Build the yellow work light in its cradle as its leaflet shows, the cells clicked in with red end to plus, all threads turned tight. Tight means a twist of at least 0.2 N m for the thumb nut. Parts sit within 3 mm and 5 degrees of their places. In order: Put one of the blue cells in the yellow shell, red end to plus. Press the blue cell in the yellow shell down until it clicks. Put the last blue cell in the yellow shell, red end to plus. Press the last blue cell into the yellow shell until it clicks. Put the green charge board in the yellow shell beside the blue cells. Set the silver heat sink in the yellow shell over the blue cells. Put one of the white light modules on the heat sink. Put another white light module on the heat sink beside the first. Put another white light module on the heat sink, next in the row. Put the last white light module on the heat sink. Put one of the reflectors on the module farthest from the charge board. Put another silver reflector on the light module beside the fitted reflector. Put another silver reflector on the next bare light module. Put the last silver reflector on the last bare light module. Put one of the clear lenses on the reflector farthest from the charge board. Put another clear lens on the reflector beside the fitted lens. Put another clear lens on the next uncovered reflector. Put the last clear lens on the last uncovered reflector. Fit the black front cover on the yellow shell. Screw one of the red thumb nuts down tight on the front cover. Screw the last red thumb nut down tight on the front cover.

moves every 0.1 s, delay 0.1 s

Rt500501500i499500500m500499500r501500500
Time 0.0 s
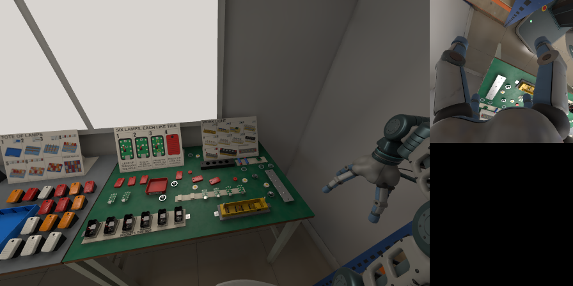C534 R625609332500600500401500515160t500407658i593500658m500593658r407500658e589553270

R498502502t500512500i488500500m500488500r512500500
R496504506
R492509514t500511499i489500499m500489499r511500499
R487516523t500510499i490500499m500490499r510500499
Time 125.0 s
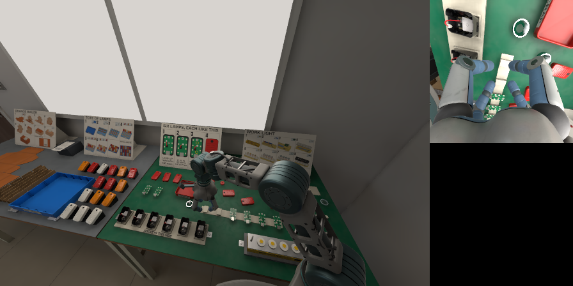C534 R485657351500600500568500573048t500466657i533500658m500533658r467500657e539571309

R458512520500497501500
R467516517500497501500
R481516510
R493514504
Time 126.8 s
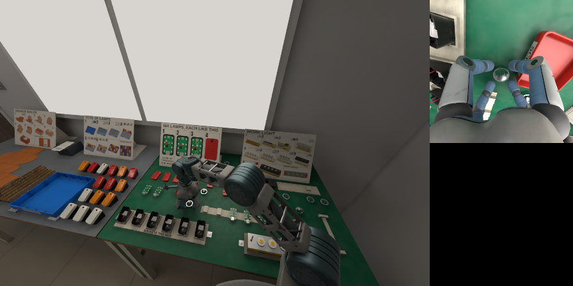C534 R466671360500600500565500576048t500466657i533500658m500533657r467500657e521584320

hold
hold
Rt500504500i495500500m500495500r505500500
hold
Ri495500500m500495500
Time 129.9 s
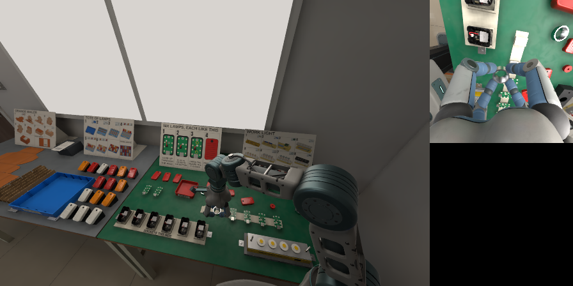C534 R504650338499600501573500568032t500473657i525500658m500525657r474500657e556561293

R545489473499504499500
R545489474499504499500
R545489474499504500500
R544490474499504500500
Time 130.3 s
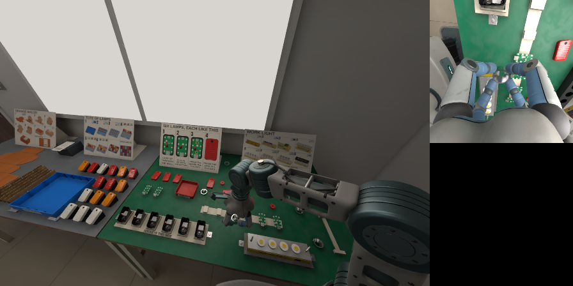C534 R524645326500600501577500564032t500473657i525500658m500525657r474500657e571555278

R544499474499504499500
R541510476499504499500
R529523483
R517531490500503500500
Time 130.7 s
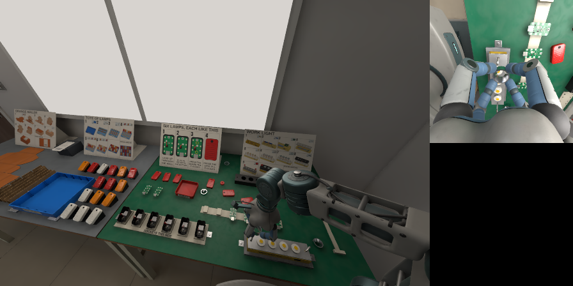C534 R542645316500600500580500560032t500473657i525500658m500525657r474500657e582553262

R507528496
R502518499
R500508500
hold
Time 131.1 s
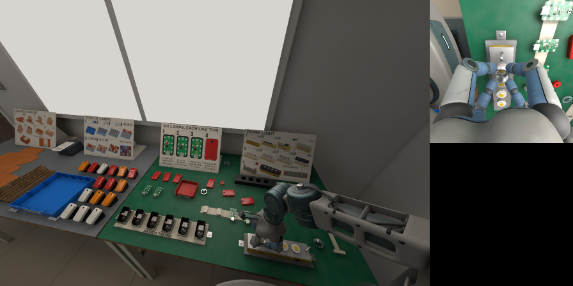C534 R546656313500600500582500557032t500473657i525500658m500525657r474500657e581553262

R500500500
hold
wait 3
R500503501
R500506502
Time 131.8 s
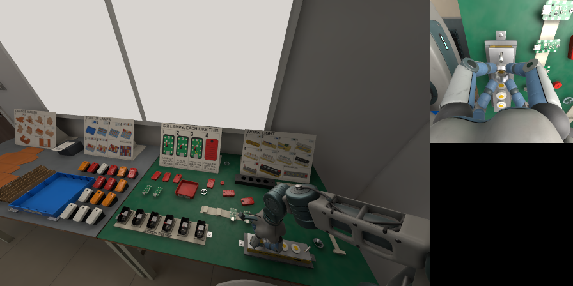C534 R546657313500600500582500557032t500473657i525500658m500525657r474500657e581553262

R500507502
R500506501
R500504500
hold
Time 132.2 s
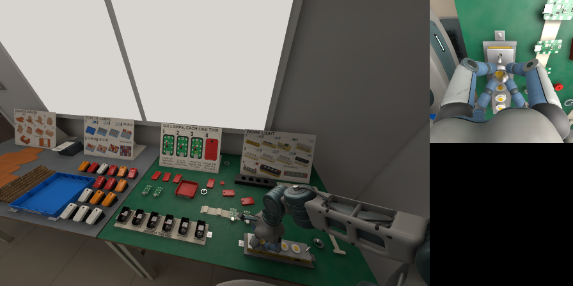C534 R546659314500600500582500557032t500473657i525500658m500525657r474500657e580553264

R500501500
Ri494499498m500495498r505499498
hold
Rt500502499i497499499m500497499r503499499
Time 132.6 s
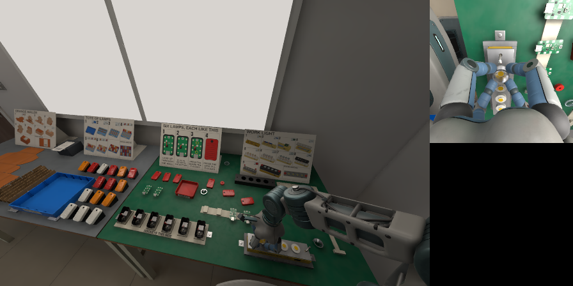C534 R546660313500600500582500557032t500473657i525500658m500525657r474500657e580553264

Rt500501500i501500500m500499500r501500500
Rt500498500i502500500m500502500r498500500
Rt500496500i504500500m500504500r497500500
hold
Rt500499500i502500500r498500500
Ri502500500m500503500r498500500
hold
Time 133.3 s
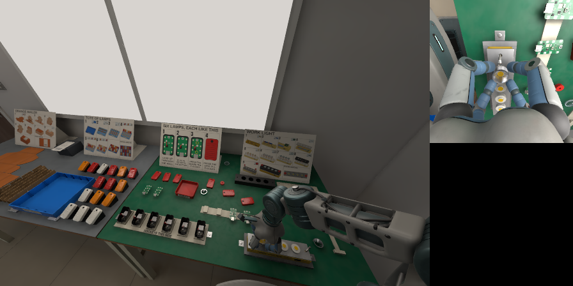C534 R546660313500600500582500557040t500470657i529500658m500529658r471500657e580553264

R500496500t500499500
R500490500
R500480500
R500468500
R496462504
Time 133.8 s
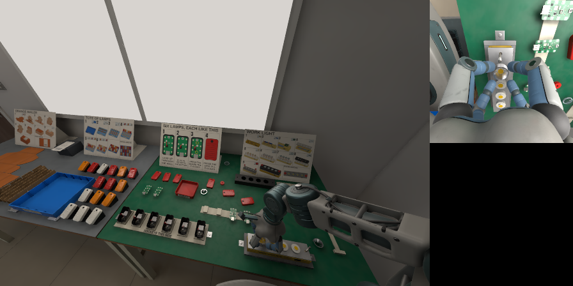C534 R546655313500600501582500557042t500469657i531500658m500531658r470500657e582553262

R488461513499501499500
R479474523
R470494532499501500500
R465508537500502500500
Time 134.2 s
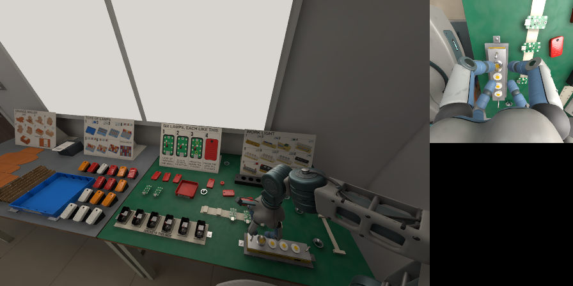C534 R542640319500600500582500557043t500469657i531500658m500531658r470500657e582553263

R463513539
R463514539501501500500
R464514539501501500500
R464513539
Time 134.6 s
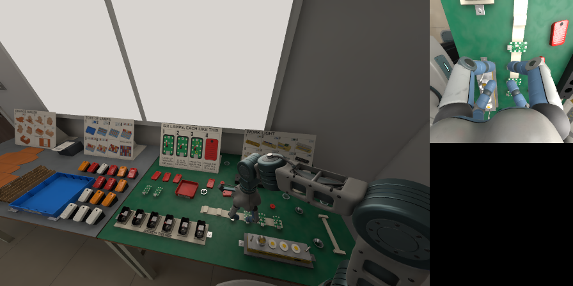C534 R527645334500600500583500555043t500469657i531500658m500531658r470500657e570556282

R463513538501502501500
R463513538
R464514539501501500500
R464514539501501500500
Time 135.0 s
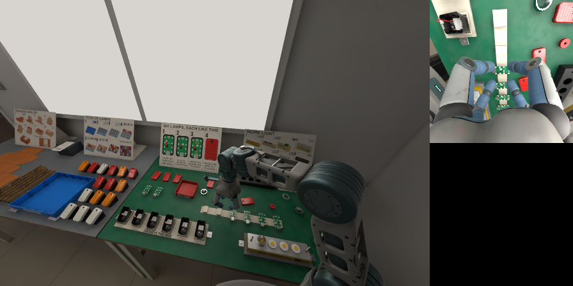C534 R511650350500600500585500553043t500469657i531500658m500531658r470500657e557562300

R464514539e468524536
R464513539501502501500e468525535
R464513538e467527535
R466516535501501500500e468524530
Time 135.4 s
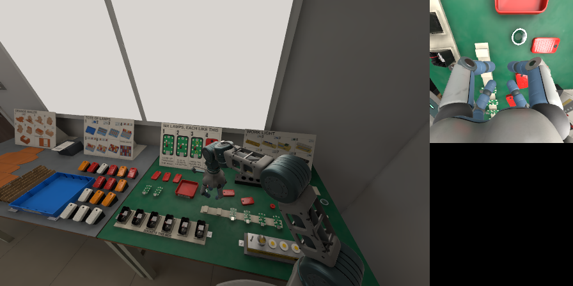C534 R496655367500600499586500552043t500469657i531500658m500531658r470500657e543571316

R472520530501501500500e472523526
R480520521
R491517511
R498513503
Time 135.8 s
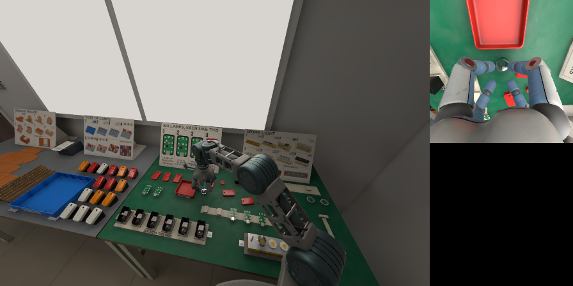C534 R484663379501600499586500550043t500469657i531500658m500531658r470500657e531581327

hold
hold
R500500500
hold
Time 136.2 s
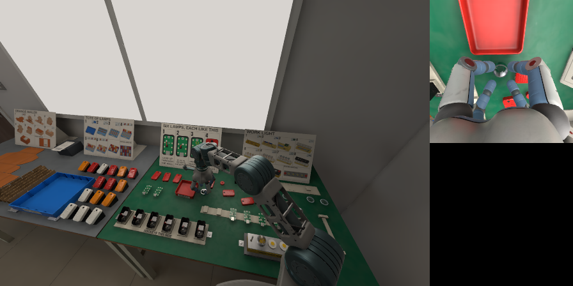C534 R483666380500600500586500550043t500469657i531500658m500531658r470500657e530583328

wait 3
R500502499
R500506499
R500511499
R500514499
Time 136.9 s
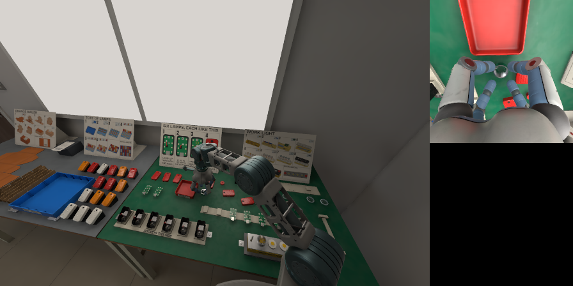C534 R483667380500600500586500550043t500469657i531500658m500531658r470500657e530583328

R500511499
R500507500
R500504500
hold
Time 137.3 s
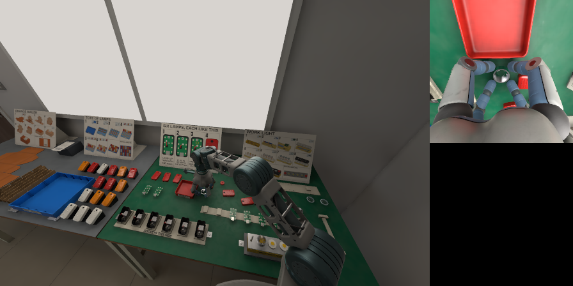C534 R483672379500600500586500550043t500469657i531500658m500531658r470500657e529584329

hold
hold
Rt500504500i494500500m500494500r505500500
hold
Rt500504500r505500500
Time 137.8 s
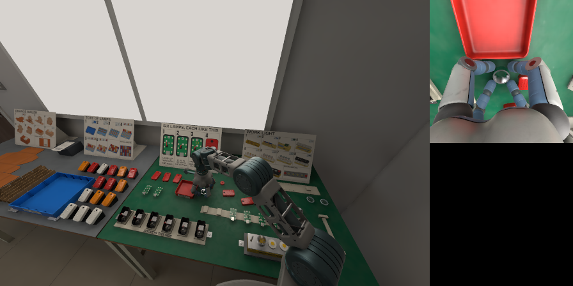C534 R483672379500600500586500550041t500470657i530500658m500530658r470500657e529585329

Rt500504500i494500500m500494500r505500500
Rt500504501i499500500m500499500r501500500
Rt500501500i497500499m500497499r503500499
Rt500503498i492500496m500492496r508500496
hold
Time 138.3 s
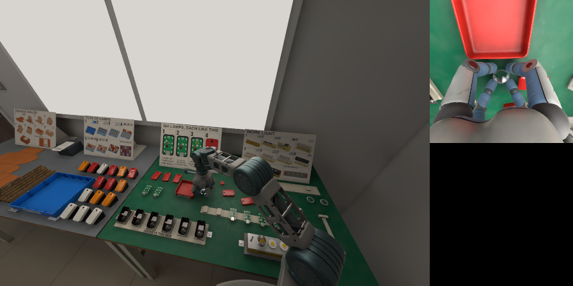C534 R483672379500600500586500550033t500474658i526500658m500526658r474500658e529584329

Rm500493497r507500497
hold
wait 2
R500498500
R500495500
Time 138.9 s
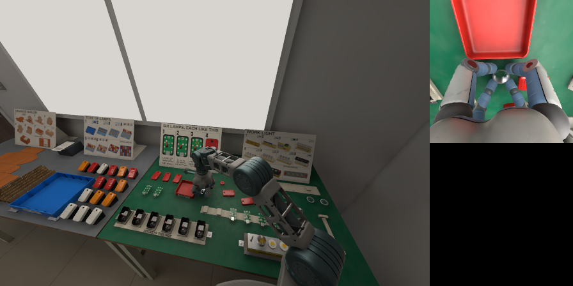C534 R483672379500600500586500550031t500474657i525500658m500524658r475500657e529585329

R500491500
R501485500
R504474497
R509466491
